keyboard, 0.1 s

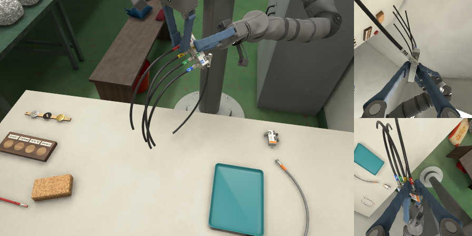R -5 418 583, 5 100 5, -65 -1 76, 10. L 38 440 598, -78 -15 -60, 47 -77 -43, 16. Camera 753, -3 78 62, 100 4 0

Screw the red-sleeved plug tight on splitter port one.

R> x3 L> x16
